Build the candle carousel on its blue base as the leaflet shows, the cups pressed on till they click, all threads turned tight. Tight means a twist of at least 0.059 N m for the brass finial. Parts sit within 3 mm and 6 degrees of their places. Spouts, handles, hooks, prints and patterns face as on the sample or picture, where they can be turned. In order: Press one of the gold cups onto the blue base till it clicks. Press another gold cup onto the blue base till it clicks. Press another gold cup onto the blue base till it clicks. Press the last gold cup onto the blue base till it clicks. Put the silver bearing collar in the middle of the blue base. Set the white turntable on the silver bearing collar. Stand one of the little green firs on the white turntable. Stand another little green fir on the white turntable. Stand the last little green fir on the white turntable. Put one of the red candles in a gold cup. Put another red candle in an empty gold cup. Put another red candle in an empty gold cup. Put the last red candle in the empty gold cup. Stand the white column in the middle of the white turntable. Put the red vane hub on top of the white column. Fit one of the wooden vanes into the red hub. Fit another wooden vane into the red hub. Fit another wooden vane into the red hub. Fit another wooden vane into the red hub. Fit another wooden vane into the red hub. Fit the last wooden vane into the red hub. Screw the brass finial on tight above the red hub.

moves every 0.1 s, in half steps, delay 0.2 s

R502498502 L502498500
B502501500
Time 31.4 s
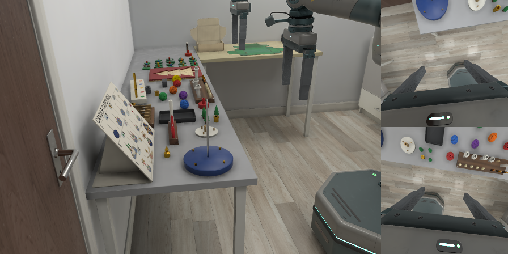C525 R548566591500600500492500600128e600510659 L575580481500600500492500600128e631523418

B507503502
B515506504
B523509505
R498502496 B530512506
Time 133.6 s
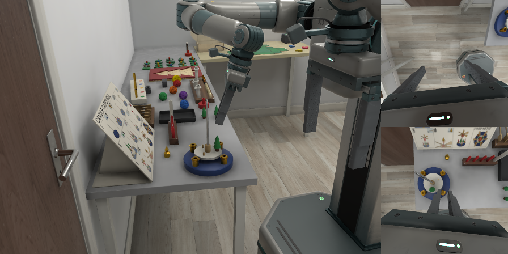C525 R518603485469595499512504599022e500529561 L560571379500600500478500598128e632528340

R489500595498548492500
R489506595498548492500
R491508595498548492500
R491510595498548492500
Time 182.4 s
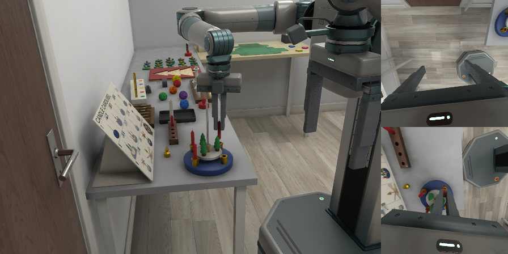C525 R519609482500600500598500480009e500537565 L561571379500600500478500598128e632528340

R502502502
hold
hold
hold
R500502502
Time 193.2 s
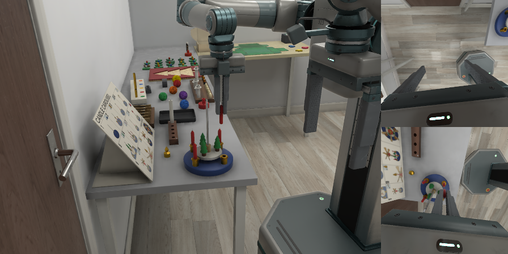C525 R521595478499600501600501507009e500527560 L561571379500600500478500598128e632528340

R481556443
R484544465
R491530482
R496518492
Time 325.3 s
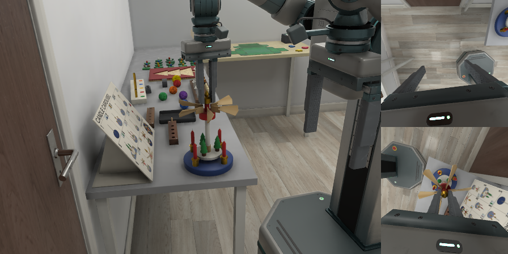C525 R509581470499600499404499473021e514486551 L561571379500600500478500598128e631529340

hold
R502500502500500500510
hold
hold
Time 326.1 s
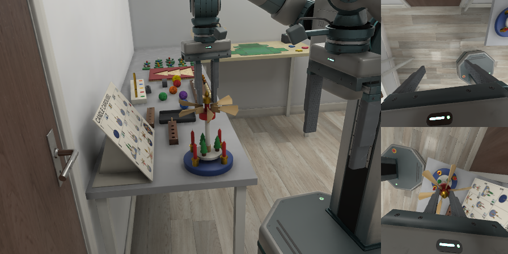C525 R509581470500600500403500474031e514486551 L560571379500600500478500598128e631529340

R500498502500376502500
R502498502500370502500
R502498502500370502500
R500498502500368502500
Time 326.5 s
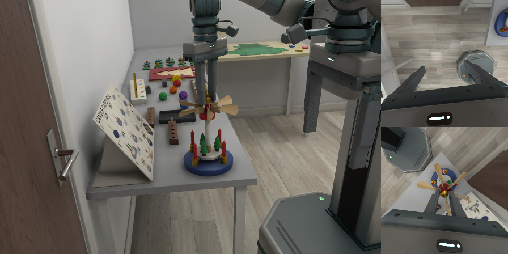C525 R509581470500600499434499425031e511491553 L560571379500600500478500598128e631529340

R502498502500368502500
R502498502500368502500
R502500502500368502500
R500498502500368500500e488532501
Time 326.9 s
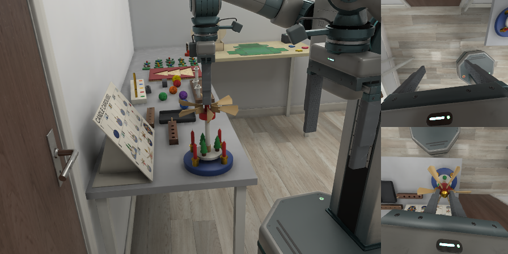C525 R509581470500600499505499400031e508498555 L560571379500600500478500598128e631529340

R500498504500368502500
R502498502500368502500
R502498504500368502500
R502498502500368502500
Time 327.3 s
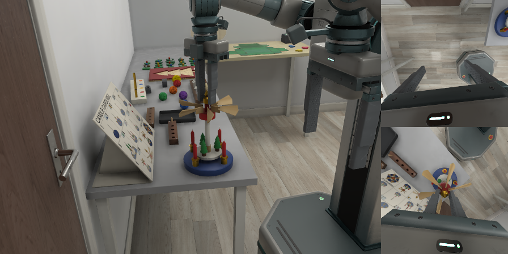C525 R509581470500600499574500433031e506503556 L560571379500600500478500598128e632529340

R500498502502370502500
R502498502502368502500
R502498502502368500500
R502498502500368500500e494526498
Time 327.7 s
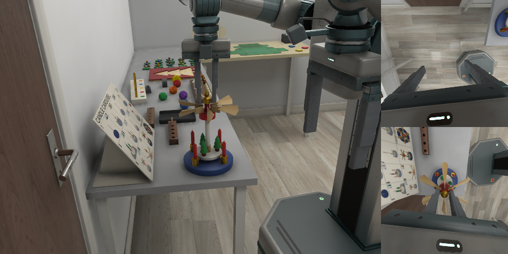C525 R508581470499600499600501504031e504509556 L560571379500600500478500598128e632529340

R500500502500368500500
R500498502500368502500
R502498502500368502500
R502498502500368502500
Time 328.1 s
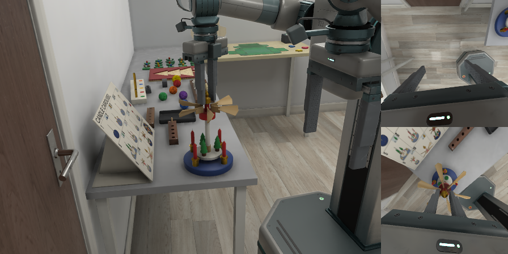C525 R508581470500600499568501573031e503513556 L561571379500600500478500598128e632529340

R502498504500368502500e496522498
R502498502500368502500
R502498502502368502500
R502498502502368502500
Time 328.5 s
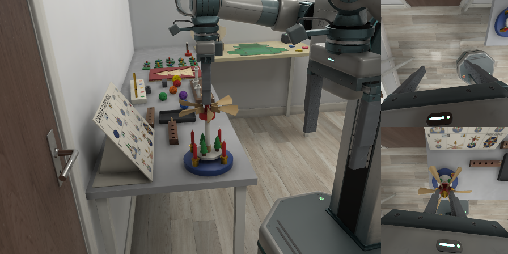C525 R509581470499600499497501600031e502518556 L560571379500600500478500598128e632529340

R502498502502368502500
R500500502500368500500e498516496
R500498502500368500500
R500498502500392500500
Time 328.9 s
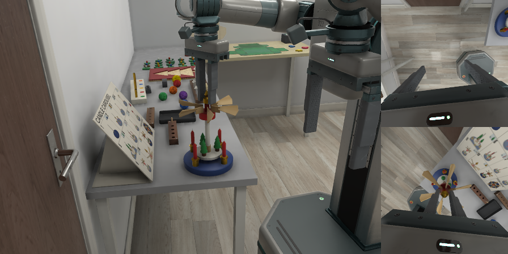C525 R509581470499600499427500569031e501521555 L561571379500600500478500598128e632529340

R502498504500434502500
R502498502500470502500
hold
R502498502500498500497
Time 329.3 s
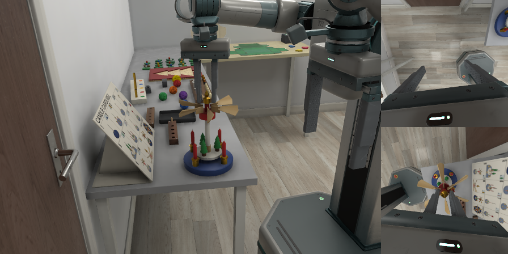C525 R509581470500600499402500519031e501523555 L560571379500600500478500598128e631529340

hold
R502498502500502500497
hold
R500498502500500500497
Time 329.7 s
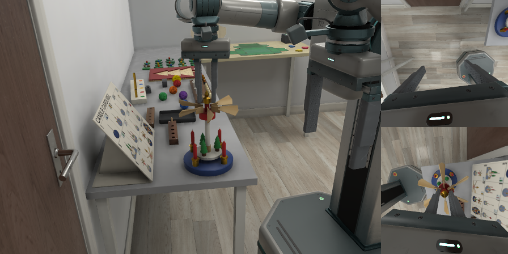C525 R509581470500600499401500517025e501523555 L561571379500600500478500598128e631529340

hold
R502498504500500500497
hold
hold
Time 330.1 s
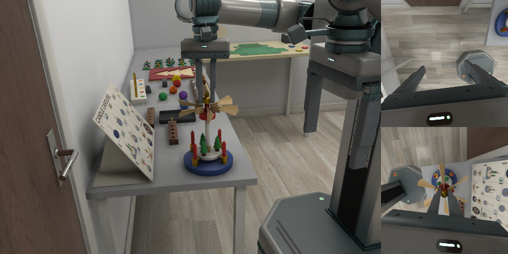C525 R509581470500600499401500517021e501523555 L561571379500600500478500598128e631529340

R502498504500500500497
R502498504500524500500
R502498504500564500500
R502498504500602500500
R502498504498624500500
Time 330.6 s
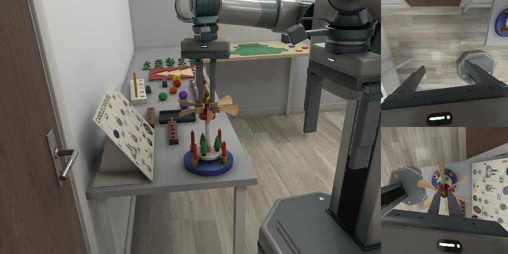C525 R509581470500600499403500524021e501523555 L560571379500600500478500598128e632529340

R502500504498632498500e502484504
R502500504498634498500
R502500504500634498500
R502500502500634498500
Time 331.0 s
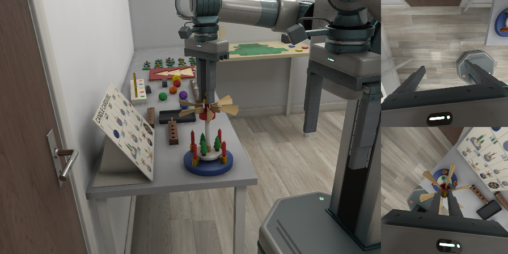C525 R508581470499600499442500581021e501521555 L560571379500600500478500598128e631529340

R502500502500632498500
R502500502498632498500e504480500
R502500502498632498500
R502500502498632498500
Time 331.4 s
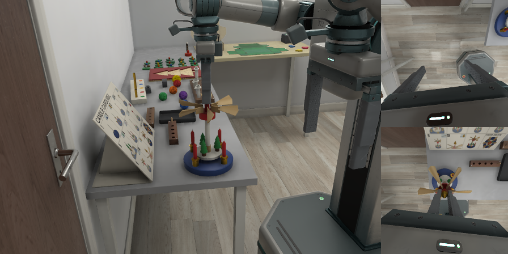C525 R508581470499600499516501599021e502517556 L561571379500600500478500598128e631529340

R502500502500632498500
R502500502500632498500
R502500502498632500500e506476500
R502500502498632500500
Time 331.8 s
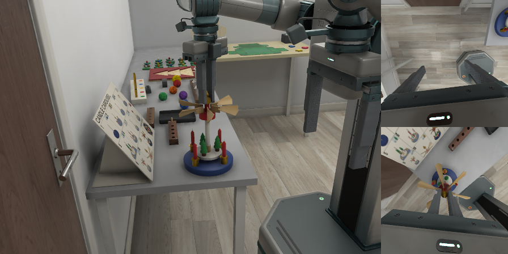C525 R508581470500600499581500559021e503514556 L561571379500600500478500598128e631529340

R502500502498632500500
R502500502500634498500e508472496
R502500500500634498500
R502500500500632500500
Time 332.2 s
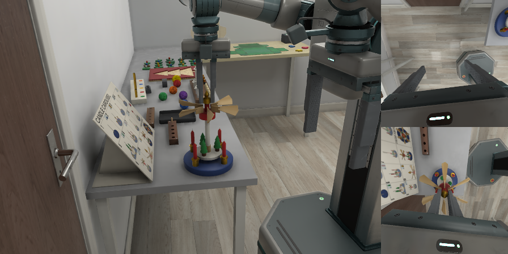C525 R509581471500600499599500485021e504509556 L561571379500600500478500598128e631529340

R500500502498632500500
R500500502498632500500
R500500502498632500500e512468495
R500500502500632498500
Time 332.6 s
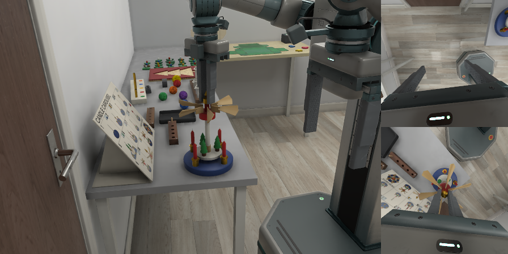C525 R509581470500600499559500420021e506504555 L561571379500600500478500598128e632529340

R500500502500632498500
R500500502500632500500
R500500502500632500500
R500500502500632500500e519460489
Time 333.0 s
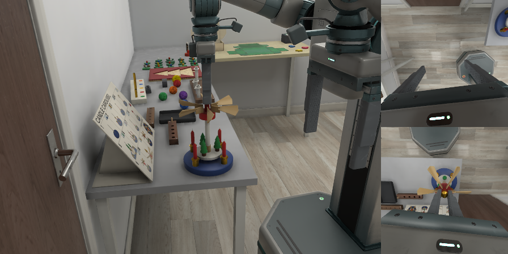C525 R509581470500600499486499401021e508498555 L561571379500600500478500598128e632529340

R500500502498634500500
R500500502500634500500
R500500502500610500500
R500500504500566500500
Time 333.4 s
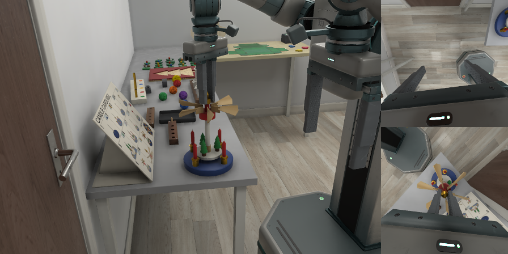C525 R509581470500600499420499440021e511492553 L561571379500600500478500598128e631529340

hold
R500500504500508500500
hold
hold
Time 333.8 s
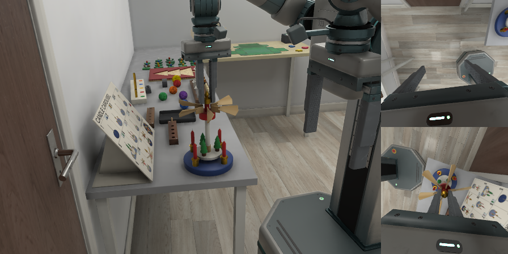C525 R509581470500600499403499475021e513487552 L561571379500600500478500598128e631529340

R500500504500498500511
hold
R502498502
hold
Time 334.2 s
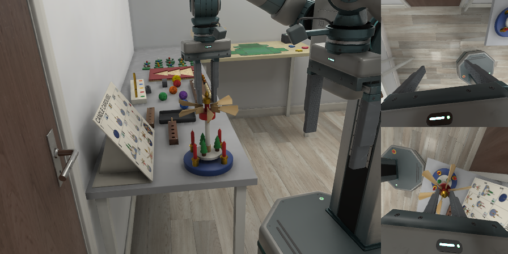C525 R508581470500600499403500476032e513487552 L561571379500600500478500598128e631529340

R502496502500492500500
R502498502500456502500
R502498502500416502500
R502498502500386502500
